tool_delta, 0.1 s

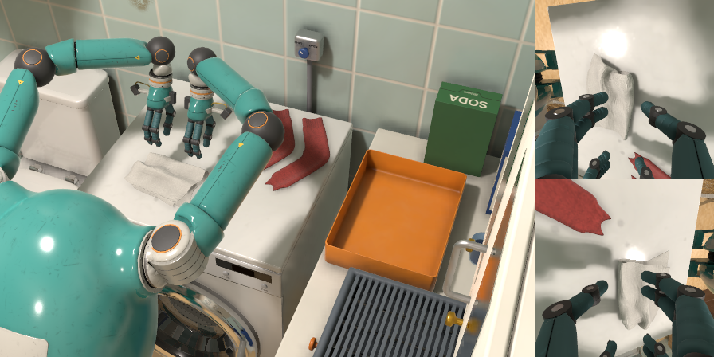R -209 1244 1300, -10 96 -27, -38 -29 -88, 45, tips 0 -32 145, 12 30 146, -12 31 146. L -317 1240 1344, -10 96 -27, 37 29 88, 45, tips 0 32 146, 12 -30 147, -12 -31 147. Base. Camera 2181, -2 72 69, 100 3 0

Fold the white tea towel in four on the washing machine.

R504495491505500500499t500500500i500500500m500500500 L495504490495500500499t500500500i500500500m500499500 B500500500
